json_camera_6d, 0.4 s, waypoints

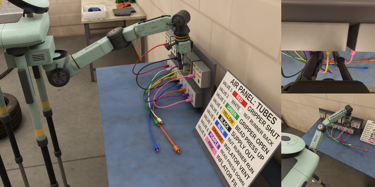R 215 -126 1417, 13 86 50, 19 47 -86, 28. Base. Camera 800, -4 -87 -49
{"arm": {"position": [0.215, -0.126, 1.417], "rotation": [0.972, -0.209, 0.105, 0.194, 0.470, -0.861], "gripper": 0.028}, "base": [0.000, 0.000, 0.000]}

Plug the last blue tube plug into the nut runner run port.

{"arm": {"position": [0.201, -0.140, 1.398], "rotation": [0.972, -0.209, 0.105, 0.194, 0.470, -0.861], "gripper": 0.028}, "base": [0.000, 0.000, 0.000]}
